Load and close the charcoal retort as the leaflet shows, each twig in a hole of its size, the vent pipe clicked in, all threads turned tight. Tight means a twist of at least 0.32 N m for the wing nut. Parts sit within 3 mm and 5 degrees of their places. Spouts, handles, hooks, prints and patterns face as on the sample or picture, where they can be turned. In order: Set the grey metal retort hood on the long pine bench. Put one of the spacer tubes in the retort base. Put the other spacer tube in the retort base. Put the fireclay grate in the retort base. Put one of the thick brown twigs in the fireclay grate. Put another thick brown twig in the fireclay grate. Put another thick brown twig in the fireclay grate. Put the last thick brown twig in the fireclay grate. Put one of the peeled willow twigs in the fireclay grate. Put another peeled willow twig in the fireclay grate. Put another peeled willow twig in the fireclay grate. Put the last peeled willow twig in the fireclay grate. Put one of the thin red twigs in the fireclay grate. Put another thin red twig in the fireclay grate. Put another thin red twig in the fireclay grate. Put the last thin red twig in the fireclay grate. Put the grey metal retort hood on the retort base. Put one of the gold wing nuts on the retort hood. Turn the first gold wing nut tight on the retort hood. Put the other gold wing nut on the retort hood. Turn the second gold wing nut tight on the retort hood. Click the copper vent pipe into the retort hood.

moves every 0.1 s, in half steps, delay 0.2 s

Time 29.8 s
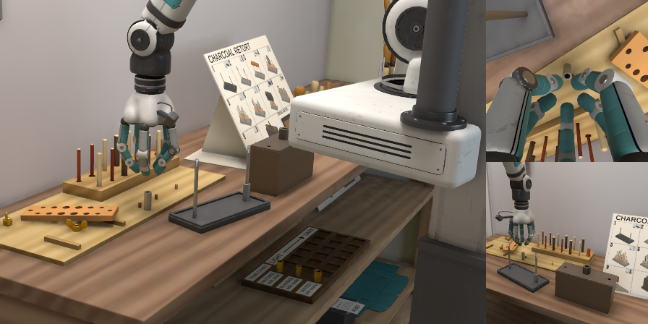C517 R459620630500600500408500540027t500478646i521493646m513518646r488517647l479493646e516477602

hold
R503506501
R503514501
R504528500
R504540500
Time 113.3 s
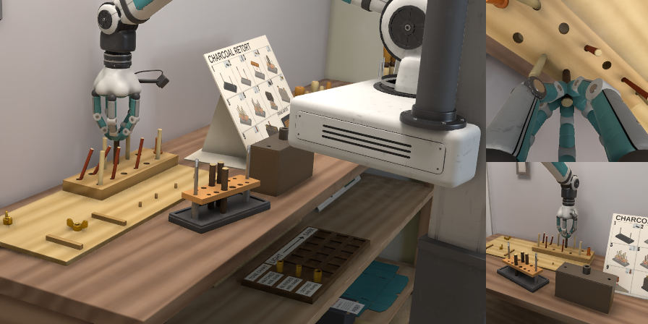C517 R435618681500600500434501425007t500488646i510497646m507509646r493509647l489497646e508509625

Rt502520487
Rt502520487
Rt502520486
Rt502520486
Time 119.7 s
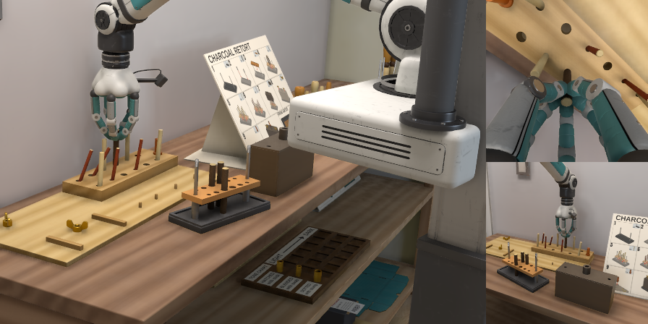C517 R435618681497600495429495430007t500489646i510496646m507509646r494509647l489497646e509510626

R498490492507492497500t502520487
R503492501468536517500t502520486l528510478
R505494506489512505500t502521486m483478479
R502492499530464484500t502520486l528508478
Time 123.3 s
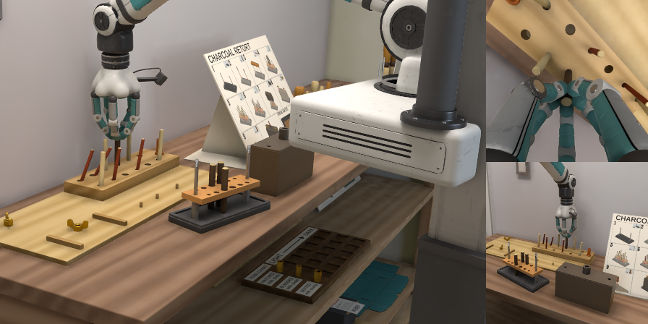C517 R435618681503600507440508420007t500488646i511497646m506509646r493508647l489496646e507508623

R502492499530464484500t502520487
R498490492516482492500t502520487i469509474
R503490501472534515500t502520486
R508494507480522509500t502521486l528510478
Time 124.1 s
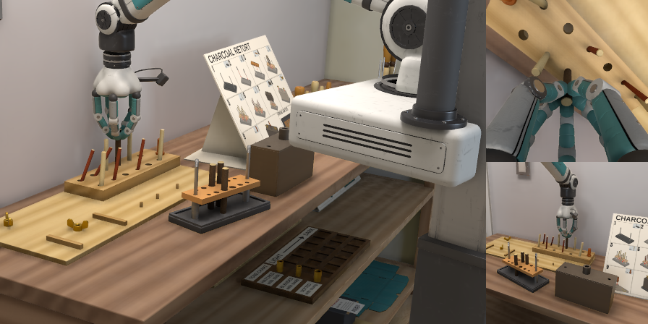C517 R435618681503600506440507420007t500488646i511497646m506509646r493508647l489496646e507509624

R505494502515480491500t502520486l528509478
R498492492527468487500t502520487l528508478
R500490496490514507500t502520487
R505492506472534515500t502520487l528510478
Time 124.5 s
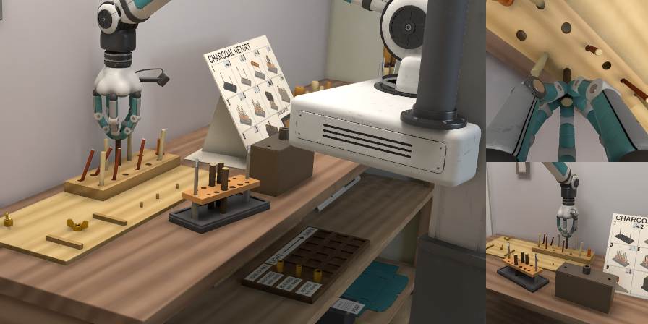C517 R436618681503600505439505421007t500488646i511497646m506509646r493509647l489496646e508509624

R504494505507492497500t502520486
R499492494530464484500t502520486l528508478
R499490494498502501500t502520486
R506492504468536517500t502520487l528510478
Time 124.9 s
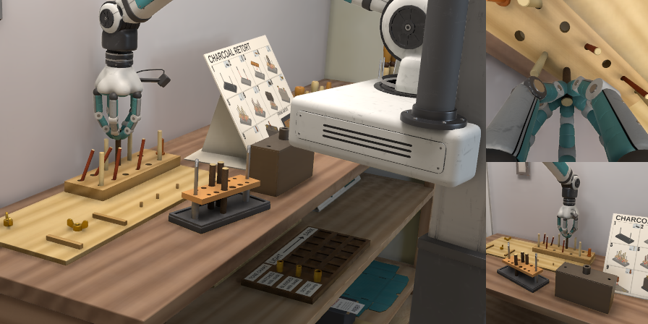C517 R436618681502600504437504423007t500488646i511497646m506509646r493509647l489496646e508509625

R507494506496502502500t502520487
R500492496532464483500t502520487l528508478
R497490493507492497500t502520487
R503490501468536517500t502521486l528510478
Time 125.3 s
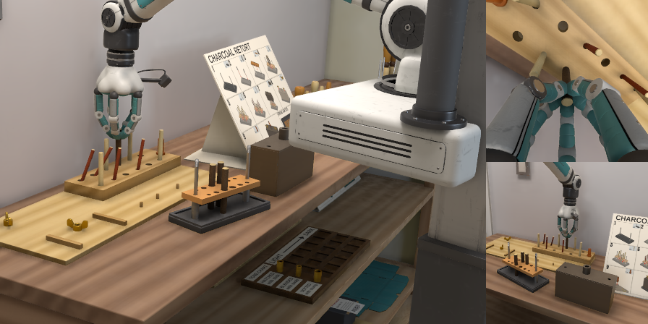C517 R436618681503600506439506421007t500488646i511497646m506509646r493509647l489496646e507508623

R507494506489512505500t502521486
R504492498530464484500t502520486l528508478
R498490492516482492500t502520486
R502492499472532515500t502520486l528509478
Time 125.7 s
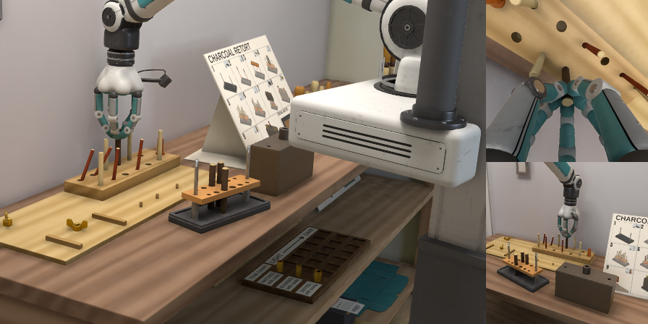C517 R436618682500600500434500425007t500489646i511497646m507509646r493509647l489497646e508509626

R505494506480522509500t502521486l528510478
R503494501525470486500t502520486l528509478
R498490490524474489500t502520486l528508478
R501490497479524512500t502520487
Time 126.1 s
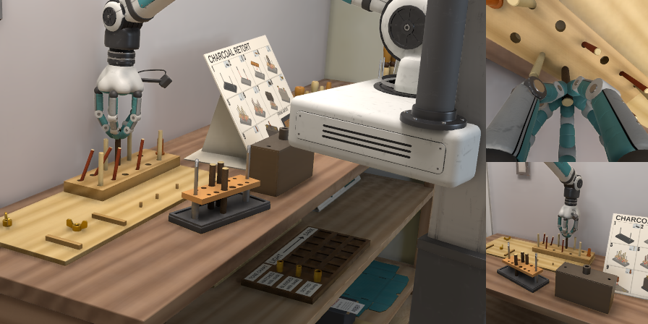C517 R436618682499600498432498426007t500489646i511497646m507509646r494509647l489497646e509510626

R507492506475528514500t502520487r521476476l528510478
R505494502515480491500t502520486l528509478
R498492492528468485500t502520487l528508478
R500490496489514505500t502520486
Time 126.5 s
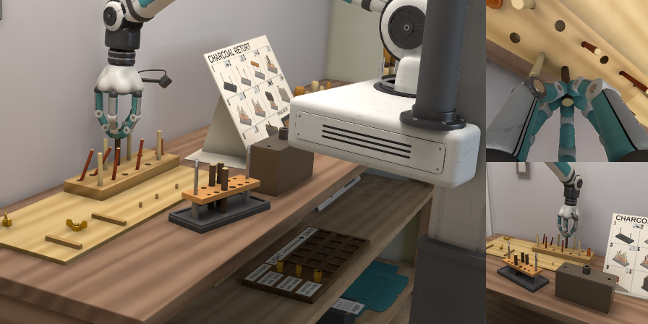C517 R436618682498600497431497428007t500489646i510497646m507509646r494509647l489497646e509509626

R507492506472534515500t502520486l528510478
R504494505505492497500t502520486l528509478
R499492494531464486500t502520486r520475475
R499490494498502501500t502520487
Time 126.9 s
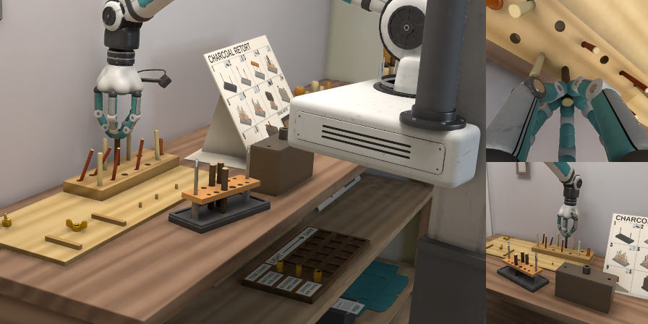C517 R436618682498600496430495429007t500489646i510497646m507509646r494509647l489497646e509509626

R506490504467536515500t502520486
R505494506496502502500t502520486
R501492497533464485500t502520487
R498490492509492496500t502520487
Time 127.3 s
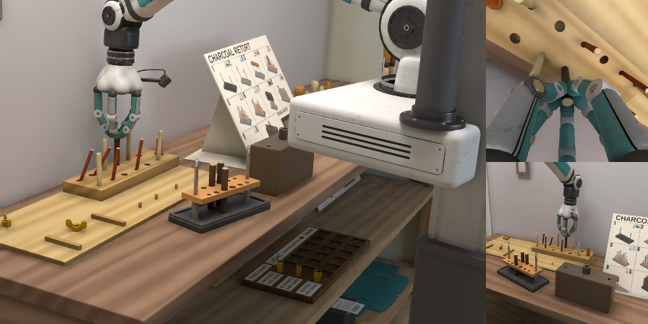C517 R436617681497600494429494430007t500489646i510496646m507509646r494509647l489497646e509510626

R503492501469536514500t502520487
R505494506487512506500t502521487i468508474r521477476l528510478
R502492499531464486500t502520487r520476476l528508478
R498490492516482492500t502520486
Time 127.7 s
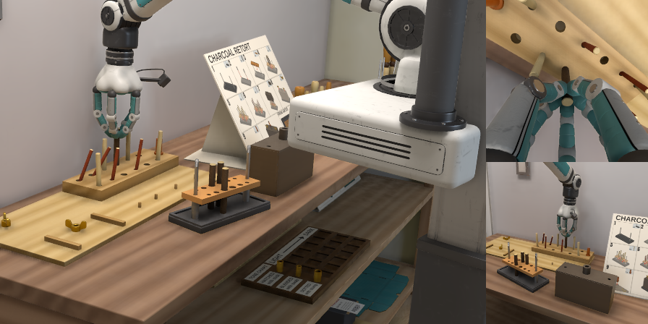C517 R436617681497600494428494431007t500489646i510496646m507509646r494509647l489497646e509509626

R504492498471532514500t502520486l528510478
R508494507t502521486i468508473
R504492503502496499500t502520486l528509478
R497490495516480492500t502520486m481478478l528507478
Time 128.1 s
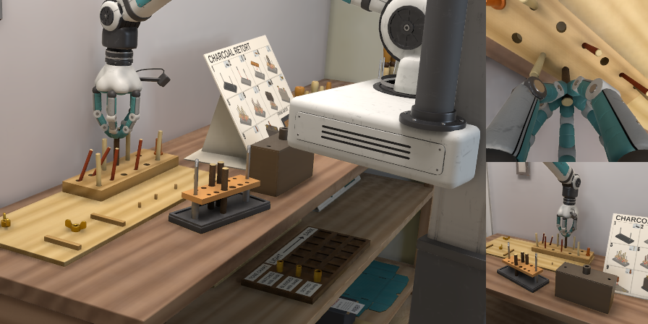C517 R436617681497600493428493431007t500489646i510496646m507509646r494509647l489498646e508509626

R499490494511488495500t502520486l528508478
Rt502520486
Rt502520486
Rt502520486
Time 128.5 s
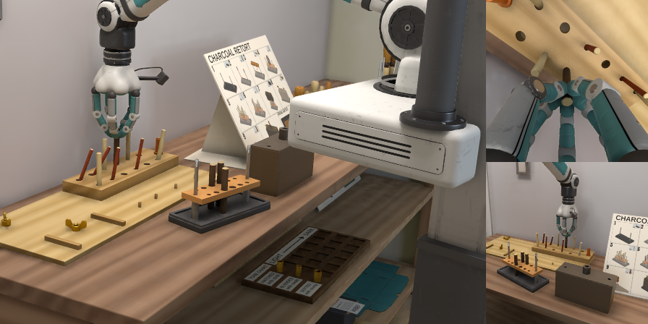C517 R435617681501600501434501425007t500489646i511497646m507509646r493509647l489497646e508508624

Rt502520486
Rt502520486
Rt502520486
Rt502520486
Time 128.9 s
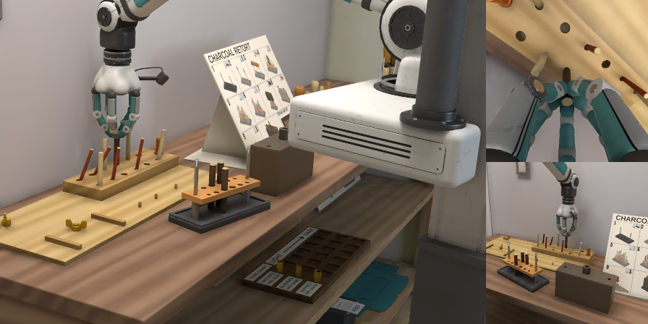C517 R435617681501600500434501425007t500489646i511497646m507509646r493509647l489497646e508508624

Rt502520486
Rt502520486l528509478
Rt502520486
Rt502520486
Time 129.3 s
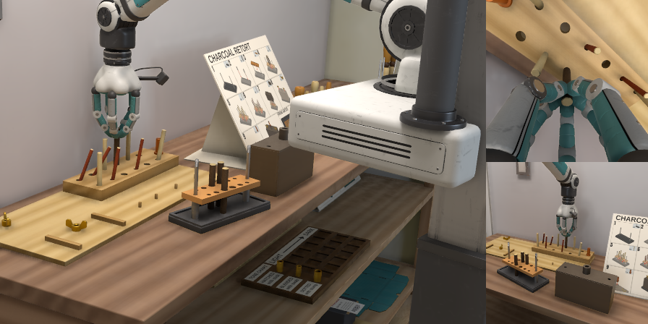C517 R435617681501600500434501425007t500489646i511497646m507509646r493509647l489497646e508508624

Rt502520486
Rt502520486
Rt502520486
Rt502520486
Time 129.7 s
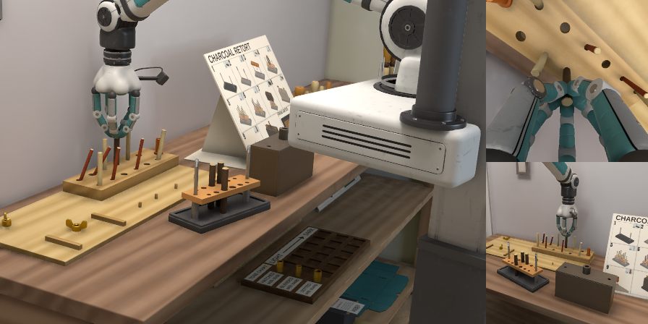C517 R435617681501600500434501425007t500489646i511497646m507509646r493509647l489497646e508508624

Rt502520486
Rt502520486
Rt502520486
Rt502520486
Rt502520486
Rt502520486
Rt502520486
Rt502520486
Rt502520486
Rt502520486
Rt502520486
Rt502520486
Rt502520486
Rt502520486
Rt502520486
Rt502520486
Rt502520486
R504494503492510506500t502520486
R506494504477526513500t502520486
R505492502495506503500t502520486
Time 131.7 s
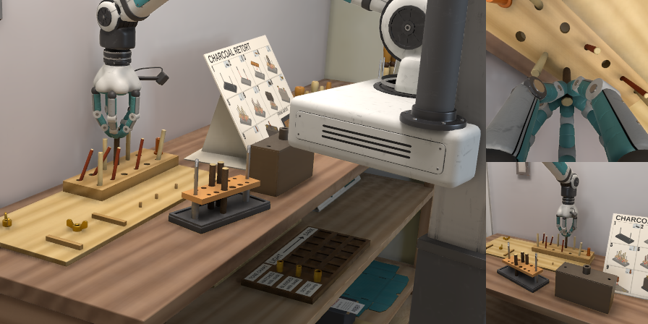C517 R435617681501600500434501425007t500489646i511497646m507509646r493509647l489497646e508508624

R502494495532464483500t502520487i469510473r519474475
R498492490528468485500t502520487
R502492499484518508500t502520486
R508492507474530514500t502520486i468508473r520476476l528510478
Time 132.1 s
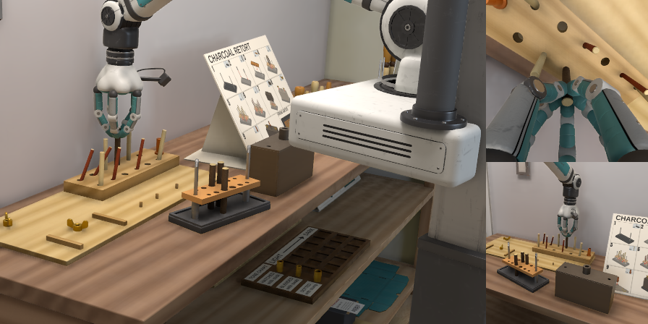C517 R436617681501600503436503424007t500489646i511497646m507509646r493509647l489497646e507508624

R505494502511486495500t502520486
R498490492528466485500t502520486i469509473l528508478
R500490496493506503500t502520487l528509478
R506492504470534516500t502520487l528510478
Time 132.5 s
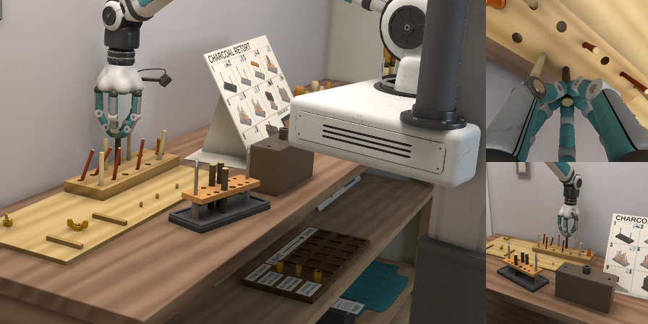C517 R436617682500600501434501425007t500489646i510497646m507509646r493509647l489497646e508508624

R506494504502498499500t502520487
R500492496532464483500t502520487
R497490495504496498500t502520487
R504492503468536517500t502520486
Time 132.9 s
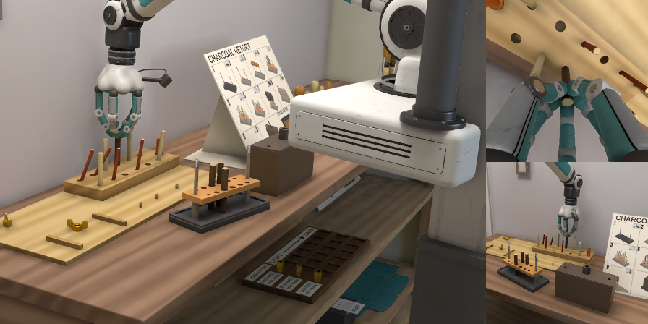C517 R436617682499600499433499426007t500489646i510496646m507509646r493509647l489497646e508508625

R507494506493508503500t502520486m483478479r521476476
R503492496532464483500t502520487m482478479r520475476
R498490492511488495500t502520487
R503492501468536517500t502520487
